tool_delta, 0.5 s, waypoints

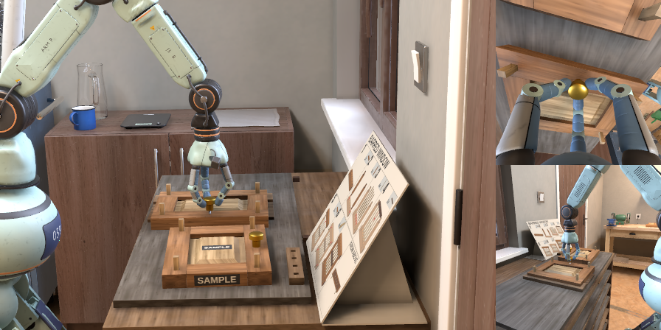R -106 589 1876, 0 100 1, -96 0 27, 25, tips 0 -21 146, 18 10 146, -18 10 146. Base. Camera 672, -1 26 97, 100 2 0

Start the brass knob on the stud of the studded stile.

R500500507500500500485t500517492i479487487m521488487
